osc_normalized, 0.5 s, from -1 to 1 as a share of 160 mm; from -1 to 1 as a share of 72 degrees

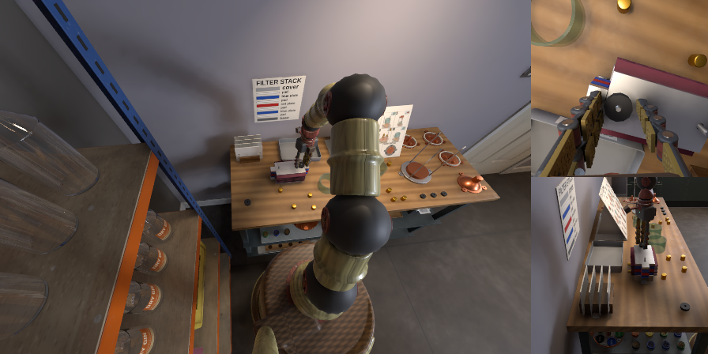R 569 -224 118, -1 1 -100, -11 99 1, 43. Base. Camera 45 165 925, 52 -19 -83, -34 -94 0

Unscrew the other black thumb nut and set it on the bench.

[0.001, -0.002, -0.004, -0.006, -0.003, -0.177, 0.59, 0.000, 0.000, 0.000]
